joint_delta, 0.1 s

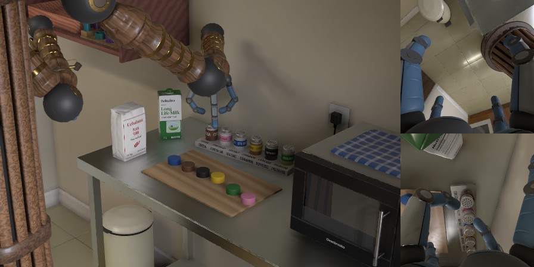R joints 25 50 -63 69 43 -95 87, 792 -166 118, 1 0 -100, 56 -83 0, 46, tips 0 -33 163, 146 0 158, 0 32 163, -146 0 157. L joints -77 43 108 133 -43 -110 35, 439 271 162, 0 0 -100, 0 -100 0, 195, tips 0 110 179, 110 0 179, 0 -110 179, -110 0 179. Torso joints 502. Camera -1085 -1247 988, 79 47 -40, 52 -86 0

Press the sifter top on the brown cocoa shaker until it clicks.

R500500500500500500500504t500497502i499500501m500504503r502500501
